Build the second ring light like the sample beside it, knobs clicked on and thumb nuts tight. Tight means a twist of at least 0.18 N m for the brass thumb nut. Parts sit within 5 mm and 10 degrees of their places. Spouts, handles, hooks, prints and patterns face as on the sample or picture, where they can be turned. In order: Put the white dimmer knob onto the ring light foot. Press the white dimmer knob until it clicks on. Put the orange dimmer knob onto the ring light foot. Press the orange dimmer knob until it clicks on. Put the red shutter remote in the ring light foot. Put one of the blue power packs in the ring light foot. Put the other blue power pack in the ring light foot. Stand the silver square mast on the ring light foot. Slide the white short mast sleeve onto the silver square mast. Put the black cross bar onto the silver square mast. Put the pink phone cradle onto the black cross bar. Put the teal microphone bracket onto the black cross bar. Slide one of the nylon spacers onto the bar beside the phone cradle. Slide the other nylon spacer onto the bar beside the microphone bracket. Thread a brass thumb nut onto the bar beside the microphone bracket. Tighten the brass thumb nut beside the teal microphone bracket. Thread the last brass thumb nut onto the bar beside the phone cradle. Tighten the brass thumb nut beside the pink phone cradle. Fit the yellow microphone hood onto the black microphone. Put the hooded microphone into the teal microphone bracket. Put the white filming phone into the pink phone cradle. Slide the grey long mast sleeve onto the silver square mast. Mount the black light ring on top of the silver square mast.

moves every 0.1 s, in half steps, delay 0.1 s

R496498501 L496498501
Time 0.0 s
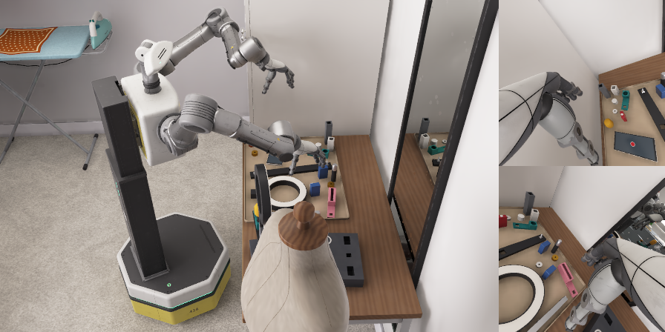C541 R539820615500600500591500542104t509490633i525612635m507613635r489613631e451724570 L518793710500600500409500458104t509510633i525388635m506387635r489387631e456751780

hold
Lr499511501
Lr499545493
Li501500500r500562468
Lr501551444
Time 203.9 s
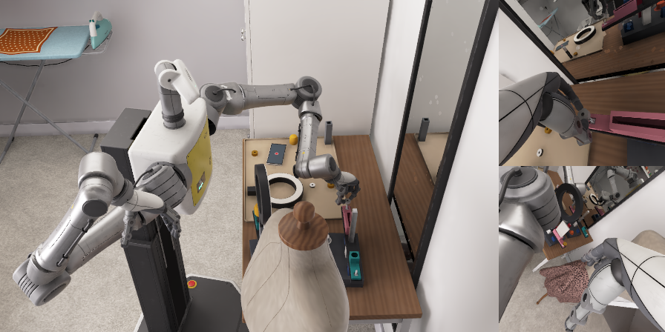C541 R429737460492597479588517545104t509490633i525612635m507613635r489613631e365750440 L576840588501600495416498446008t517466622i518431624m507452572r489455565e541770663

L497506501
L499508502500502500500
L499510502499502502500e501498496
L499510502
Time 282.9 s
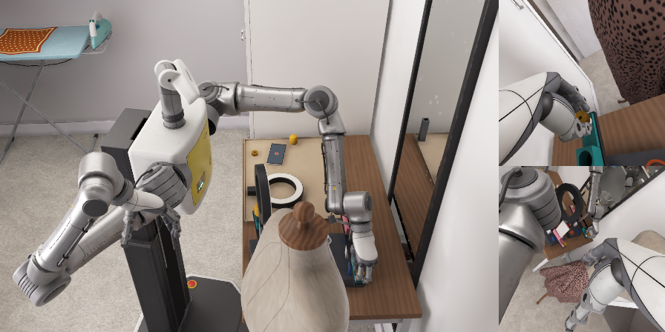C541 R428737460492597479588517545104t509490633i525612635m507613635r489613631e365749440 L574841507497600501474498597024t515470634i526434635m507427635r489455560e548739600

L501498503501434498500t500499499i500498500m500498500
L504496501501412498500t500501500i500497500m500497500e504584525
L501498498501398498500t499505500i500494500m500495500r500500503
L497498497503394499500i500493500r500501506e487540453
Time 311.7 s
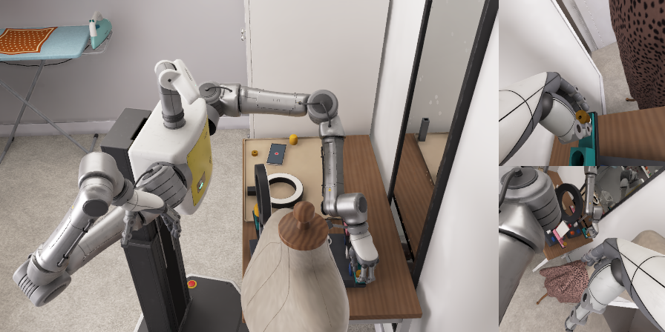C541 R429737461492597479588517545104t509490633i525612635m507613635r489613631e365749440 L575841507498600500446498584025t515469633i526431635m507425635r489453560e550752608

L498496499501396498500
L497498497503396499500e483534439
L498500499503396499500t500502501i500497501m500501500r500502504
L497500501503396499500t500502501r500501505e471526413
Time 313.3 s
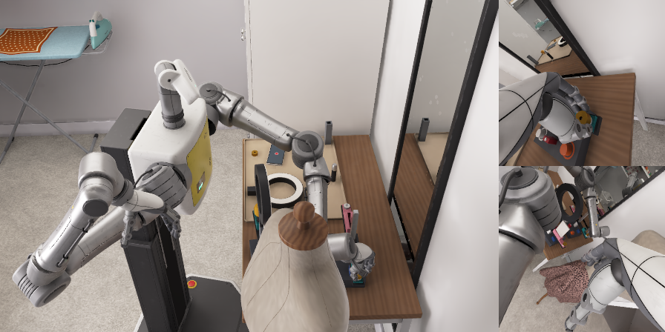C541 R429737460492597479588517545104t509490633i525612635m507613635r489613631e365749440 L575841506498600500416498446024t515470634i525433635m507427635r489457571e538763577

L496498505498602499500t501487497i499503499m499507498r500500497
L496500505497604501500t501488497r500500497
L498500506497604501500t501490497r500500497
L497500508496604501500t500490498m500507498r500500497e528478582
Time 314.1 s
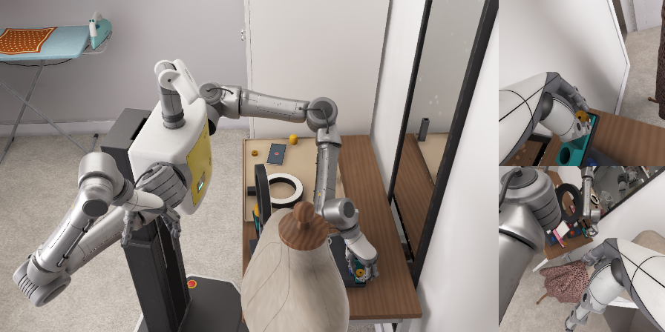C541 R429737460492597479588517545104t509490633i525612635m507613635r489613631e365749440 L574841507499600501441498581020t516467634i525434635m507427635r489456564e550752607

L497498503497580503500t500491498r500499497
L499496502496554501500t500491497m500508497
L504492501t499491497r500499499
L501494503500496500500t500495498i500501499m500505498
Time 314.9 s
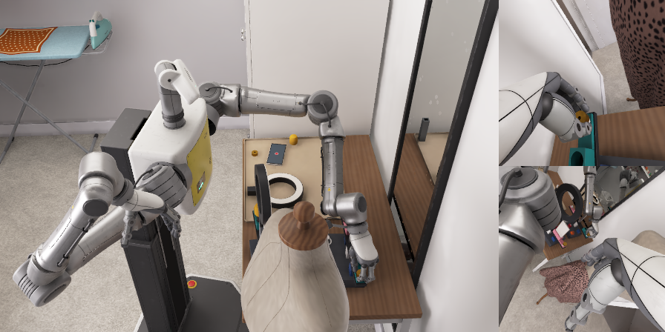C541 R429737461492597479588517545104t509490633i525612635m507613635r489613631e365749440 L575841507498600500446499584022t516467634i525433635m507425636r489455562e550752608

L500498500501396498500i500498500e490552467
L498498499503394499500t499504500i500496501m500497500
L500498500503394499500t499506500i500492500m500496499r500501504e477526420
L499500502503394499500i500493500m500497499r500501506
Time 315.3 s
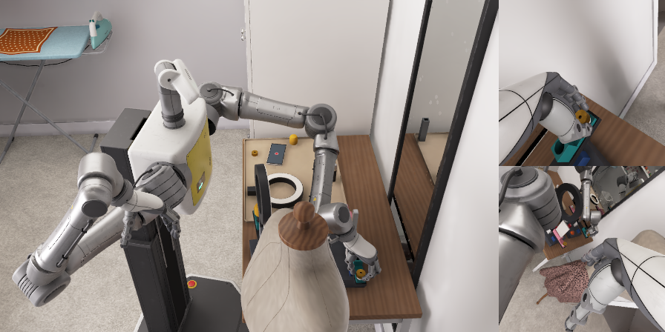C541 R429737460492597479588517545104t509490633i525612635m507613635r489613631e365749440 L575841506498600499403498524031t515472634i525428635m507422635r489455563e548761599

L499498502504396499500i500496500m500501500r500501506e463526406
L497500501504396501500r500501505
L498498499504396499500m500503500e444528393
L497498501504402499500t500497500i501501500r500500503e439518396
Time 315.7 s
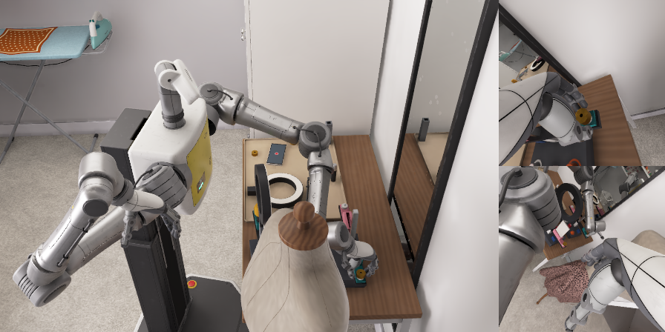C541 R429737460492597479588517545104t509490633i525612635m507613635r489613631e365749440 L576841506497600499413497452035t515474634i525424635m507423635r489457570e539767580

L497498503504420499500t501496500i501504500m500505500e442502405
L497498503503444499500r500500501
L497496503t501497500i500504500m500505500
L497496503501504498500t500497500i500504500m500500499
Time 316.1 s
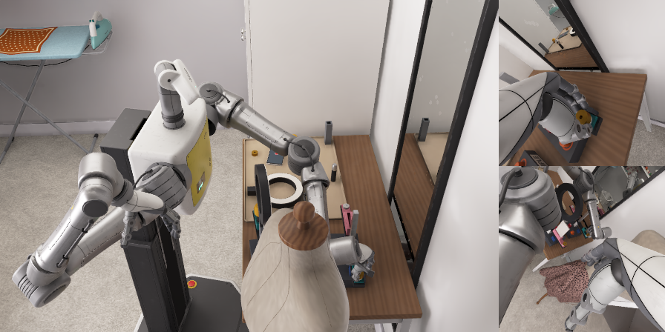C541 R429737460492597479588517545104t509490633i525612635m507613635r489613631e365749440 L575841506498600499440498420027t515470634i526428635m507427636r489456572e531767568

L497496503501530498500t500500501i500504500
L497498503500552500500t500502500i500504500e532480541
L499498504498578499500i500504500m500499500
L499498504498596499500i500504501
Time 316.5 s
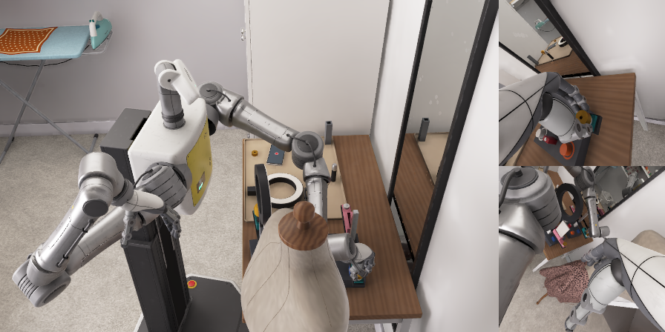C541 R429737460492597479588517545104t509490633i525612635m507613635r489613631e365749440 L576841506499600500416499446026t515472634i526433635m507426635r489456572e538764577

L496498505497602501500i500504500
L496498505497604501500i500506500
L497498503496604501500t500497499i499502499
L497498503496604501500t501491499i499503499m500502500r500500498e527480586
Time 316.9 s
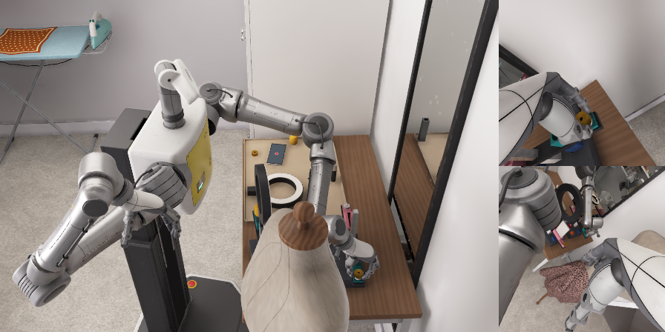C541 R429737460492597479588517545104t509490633i525612635m507613635r489613631e365749440 L575841506499600500402499518025t515473634i526437636m507425635r489456572e547759596

L496498505496604501500t501487497i499504498m500505499r500500497
L498498506497604501500t501488498i499507498r500500497e514468556
L498498506497604501500t501489497i498509497m500504498r500500497
Re500500500 L501496504496598501500t500490498m500504499r500500497e500432494
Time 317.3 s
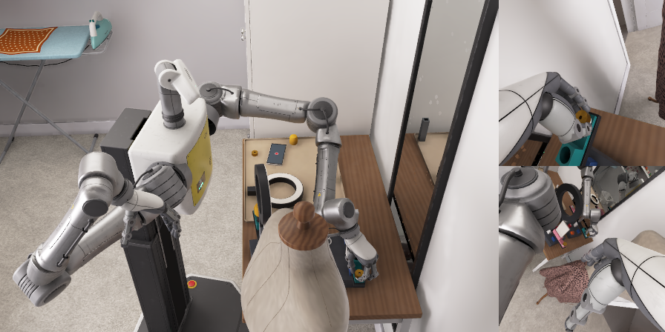C541 R429737460492597479588517545104t509490633i525612635m507613635r489613631e365749440 L574841507498600501441498580020t515468634i526435636m507428634r489456568e550752607

L497498501495580502500t500490497i498510497r500500497
L502494501497556501500t500490497r500500497
L504492501498528499500t500489497r500499497
Lt500489497i498508497r500499497
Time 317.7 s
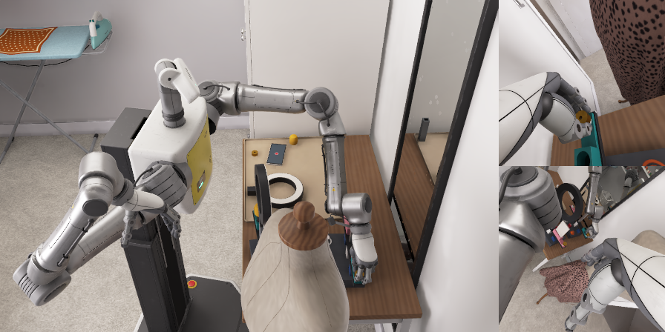C541 R429737460492597479588517545104t509490633i525612635m507613635r489613631e365749440 L575841506498600500480500598020t515469634i526437636m507429634r489456564e547735595

Lt500491498i499506498m500501499r500499497
Lt500492498r500499498
Lt500492498
Lt500492498m500502500r500498499
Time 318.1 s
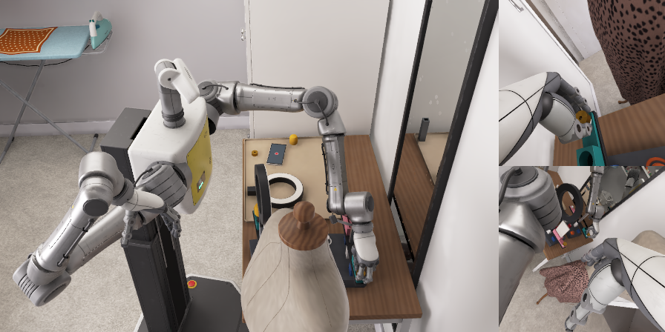C541 R429737461492597479587517545104t509490633i525612635m507613635r489613631e365749440 L575841507498600500480500598021t515469634i526436636m507428634r489455561e546734595

Lt500495499i499504499m500501500r500499499
L494498504498498499500t500499500i500501500r500501500
L495500507498490499500t500501500i500499500m500499500
L498500506500472500500
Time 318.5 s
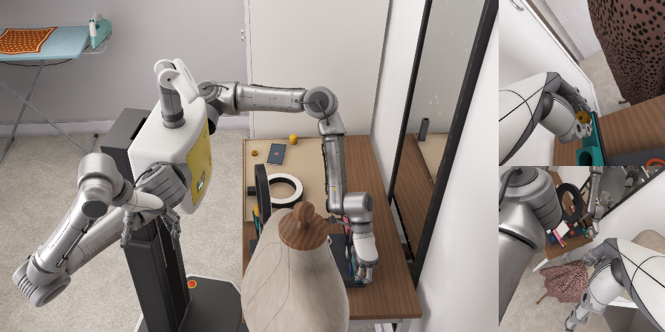C541 R428737460492597479588517545104t509490633i525612635m507613635r489613631e365749440 L574841507498600500477500597023t515471634i527435636m507428635r489455561e548739600

L499498504500450500500i500499500m500499500
L499498502500424500500t500501500i500499500m500499500e506592542
L502496501500406500500t499504500i500496500m500496500
L500498500500396500500i499493499m500495499r500501504e491552471
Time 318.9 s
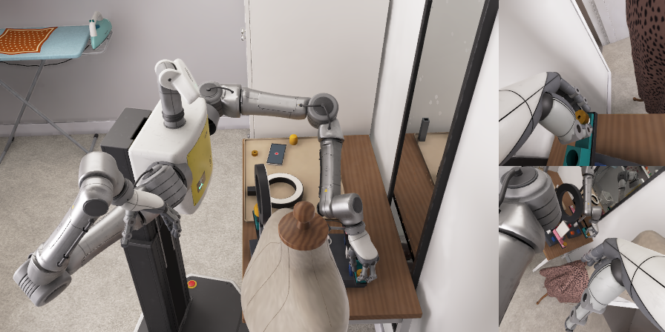C541 R429737460492597479588517545104t509490633i525612635m507613635r489613631e365750439 L575841507498600499433499574027t515472634i527433636m507424635r489455561e550757609

L500498500502394501500i500490499m499495499r500501506
L497500501502396501500i499490499m499497500r500500507e479528421
L497498501504396499500i499494500m500499501r500501506
L497498501504396499500i499500500m500502501e464524403
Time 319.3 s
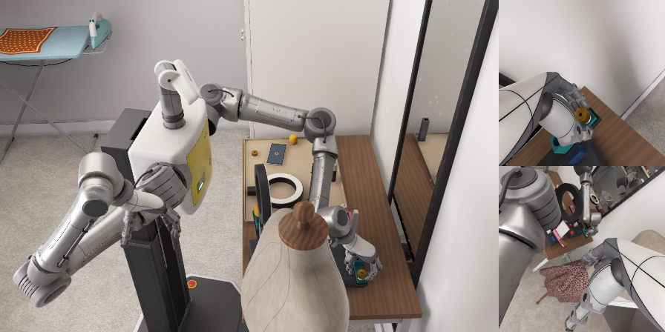C541 R429737460492597479588517545104t509490633i525612635m507613635r489613631e365749439 L575841507497600498400498507038t514474634i526422635m507419635r489456569e546763596

L498500499504396499500m500504500
L498498499504398499500r500500501
L497500501504402501500t500498500e441524396
L497500503504420501500t501496500i500503500m500504500e445508410
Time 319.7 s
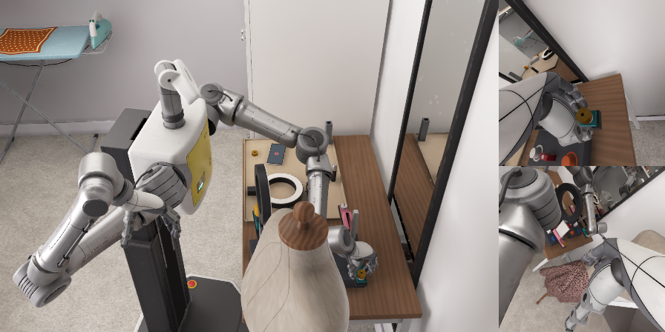C541 R429737460492597479588517545104t509490633i525612635m507613635r489613631e365749439 L576841507498600498421497438035t515474634i525424635m507422635r489457571e537769577

L495498502504442499500m500504500
L495498502503472499500t500497500i500503500m500504500
L495496502500502500500t500497500i500503500m500504500
L497496503500528500500i500503500m500504500
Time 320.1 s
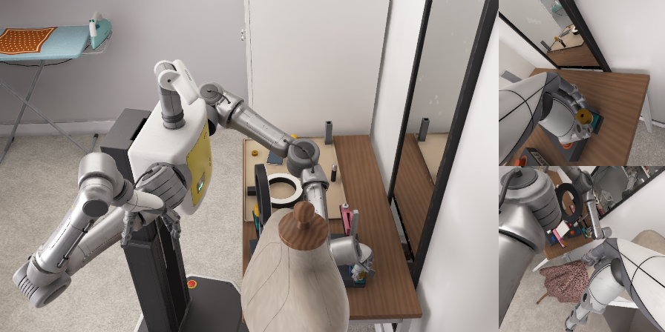C541 R429737460492597479588517545104t509490633i525612635m507613635r489613631e366749439 L575841507498600499438498421026t515470634i525427635m506427635r489457571e532769570

L499498504498550499500t500497500i500503500m500505500e533482539
L499498502498574499500t500501500i500504500m500499500
L497498501498594499500t500497499i501500500m500501499
L495498502498604499500t501492498i500501499m500503498r500499498e547470589
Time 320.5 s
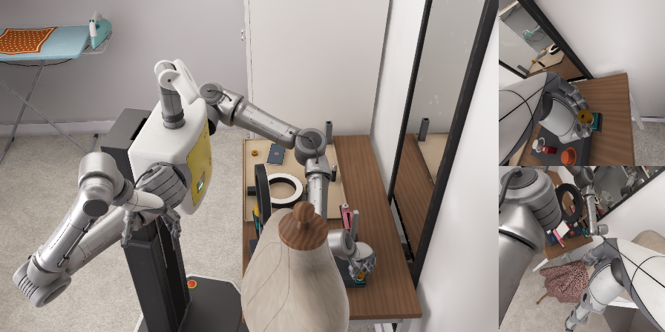C541 R429737460492597479588517545104t509490633i525612635m507613635r489613631e365749439 L576841506498600500408498461025t515470634i526430635m506428635r489457571e541765582

L494498504496604499500t501488497i499503499m500506498r500500497
L496498505496604501500t501489497i499504499r500500497e534474589
L497498503497604501500t500490498m500506498r500500497
L499498504497604501500t500491498r500500497e520478575
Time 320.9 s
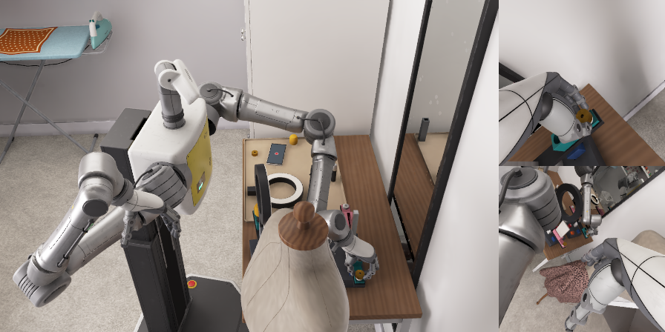C541 R429737460492597479588517545104t509490633i525612635m507613635r489613631e365749439 L575841507499600500406499534022t516468634i525430635m506429635r489456567e548759600

L499498504496604501500t500490498r500500497e515472558
L499498504496604501500t500490497r500499497
L499496504496598501500t500491497r500499497e503430499
L497498503495582502500t500491497r500499497
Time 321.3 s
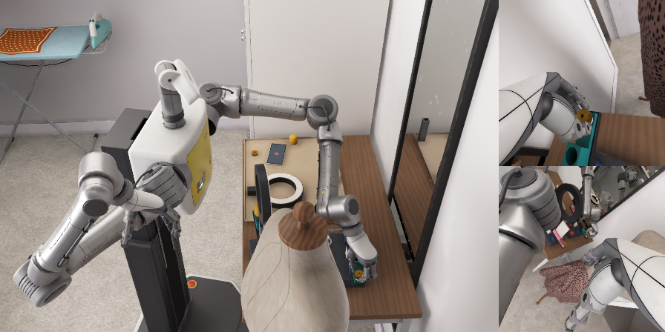C541 R429737460492597479588517545104t509490633i525612635m507613635r489613631e365750439 L574842507498600500455499589022t516467634i525430635m506429635r489456563e550750607

L501494503496558501500t500491498
L506492502498530499500t500491498r500499498
Lt500491498
Lt500491498r500498499
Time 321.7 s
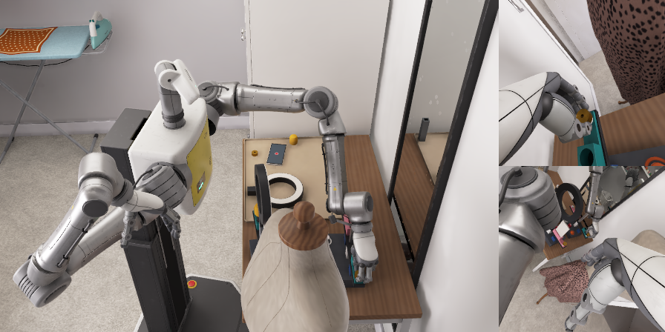C541 R428737460492597479588517545104t509490633i525612635m507613635r489613631e365750439 L575841507498600499480500598022t516468634i525430635m506429635r489454560e547735596

Lt500490497
Lt500490497
Lt500490497
L494498500t499491498m500506498
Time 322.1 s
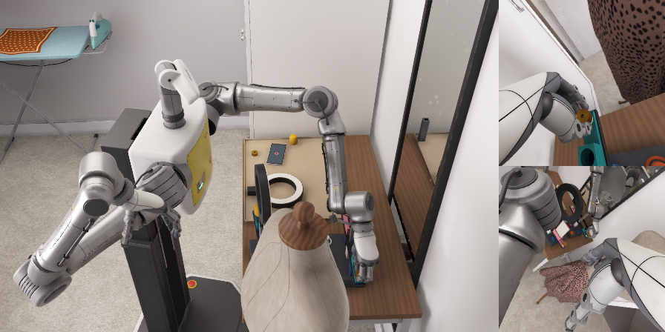C541 R429737460492597479588517545104t509490633i525612635m507613635r489613631e365750439 L575841507498600499480500598022t516468633i525430635m506429635r489453560e547735596

L492498499t499491498
Lt499490497
Lt500489497
Lt499490497
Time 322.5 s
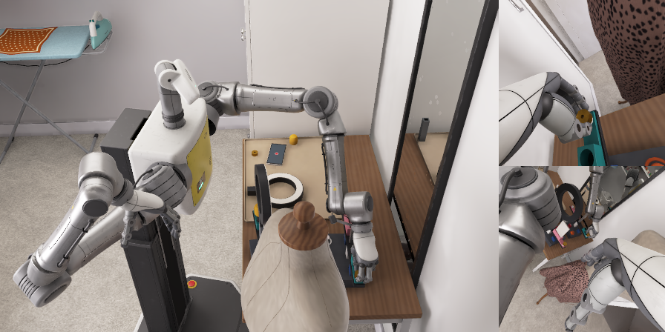C541 R429737460492597479588517545104t509490633i525612635m507613635r489613631e365750439 L575841507498600500480500598022t516468634i525430635m506429635r489453560e547735596

Lt499491498m500505499
L495498502498498499500t500496499i500501499m500502499
L495498502498494499500t500499500i500499500m500500499
L495500502500482500500t500500499m500499500
L497500503502464501500t500501500i500499500m500499500
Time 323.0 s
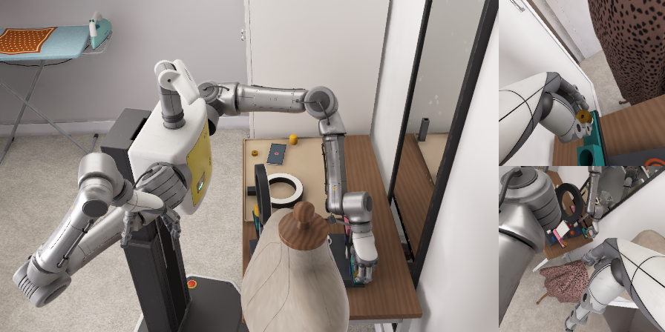C541 R429737460492597479588517545104t509490633i525612635m507613635r489613631e365750439 L574841507498600499476500597024t515470634i525429635m506428635r489453560e549742603

L497498501502438501500i500499500m500499500
L500496500500414500500t500501500i500498500m500498500e502582520
L500498500500400500500t500502500i500497500m500497500
L500498500501396498500i500498500m500498500
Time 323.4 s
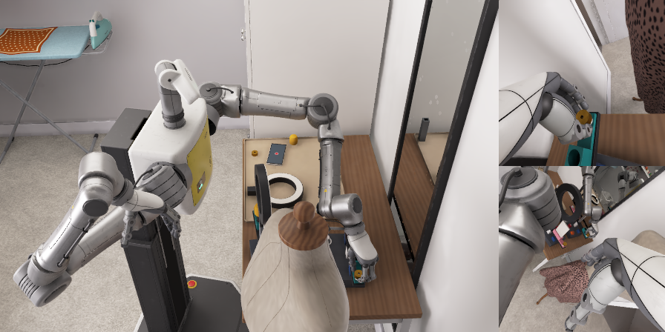C541 R429737460492597479588517545104t509490633i525612635m507613635r489613631e365750440 L574841507498600500433499574028t515471634i525428635m506426635r489453560e550757608

L498500499503396499500r500501501e482534432
L498500499503396499500t500502500i500499500r500502505
L498500499503396499500m500499500r500501505e468524410
L497500501504396501500r500501506
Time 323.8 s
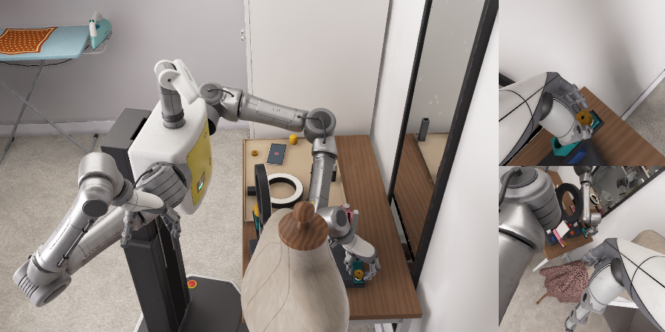C541 R429737460492597479588517545104t509490633i525612635m507613635r489613631e365750439 L575841506498600498400498508032t515473634i525426635m506425635r489455563e545764594

L497498501504396501500i500499500r500501505e452524396
L497500503504398501500i500498501r500502506
L497500503504410499500t500497501i500502501m500504501
L495500502504428501500i500504500m500504500e445508415
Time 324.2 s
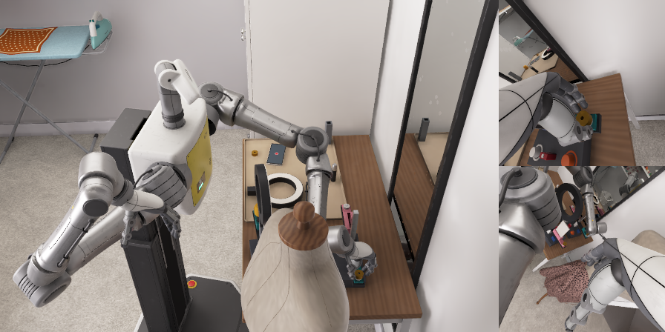C541 R429737460492597479588517545104t509490633i525612635m507613635r489613631e365749439 L575841506498600498422497438033t515474634i526424635m506424635r489456571e536770575

L495498502504458501500t501496500i500506500m500505500
L497496503503488499500t501494500i500505500m500506500
L497498503501516498500t500498500i500505500m501500500
L497498503498538499500t500500499i500505500
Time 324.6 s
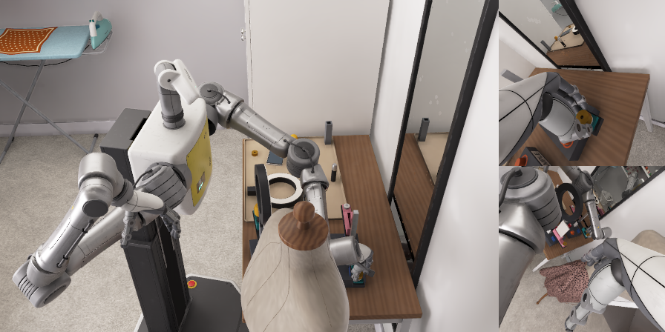C541 R429737460492597479588517545104t509490633i525612635m507613635r489613631e365749439 L575841506499600499438499421024t515470635i526431636m507429636r489457572e533769570

L499498502498562499500t500497499i500501500m500503499e538482554
L499498502498586499500t501491498i500502499m499506499r500500499
L497498503498600499500t501487497i499504498m499507498r500500497e550468586
L494498504498604499500t501485496i499505498m500507497
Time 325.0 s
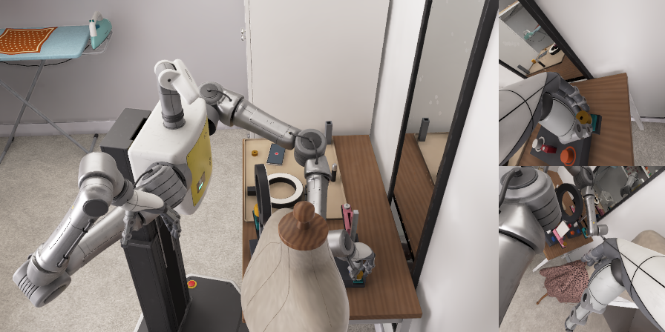C541 R429737460492597479588517545104t509490633i525612635m507613635r489613631e365749439 L575841506499600499408499460023t515470634i526433635m506429636r489457571e542764585

L496498505498604499500t501486497r500500497
L496498505497606501500t501487497m500508497r500500497e531474587
L496498505497604501500t501487497r500500497
L498498506496604501500t501487497r500500497e518472568
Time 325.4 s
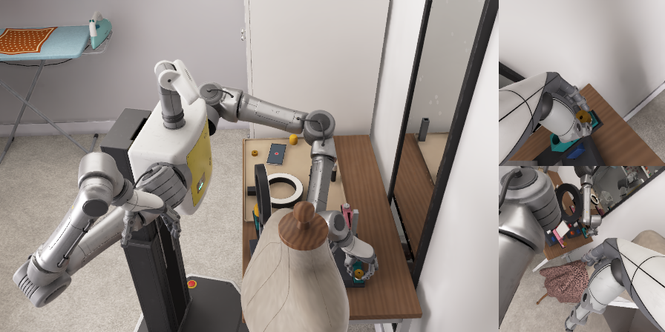C541 R429737460492597479588517545104t509490633i525612635m507613635r489613631e365749439 L574841506499600500406499534021t515469634i526433635m507429636r489457567e549759602

L498500506496604501500t501487497r500499497
L499498504497604501500t501487497r500499497
Re500500500 L499498504497592501500t500488497r500499497e497422478
L499496502496572501500t500488497
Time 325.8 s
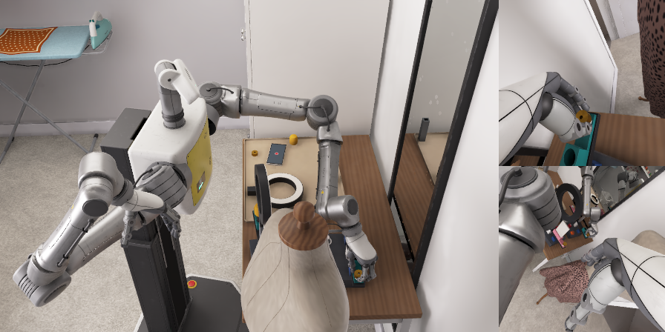C541 R429737460492597479588517545104t509490633i525612635m507613635r489613631e365750440 L574842507498600501454499589021t515468634i526433635m507429636r489456563e550748606

L504492501496544499500t500488497r500499498
L506490502t500488497
Lt500488497r500498499
Lt500490497i499504499m500507497
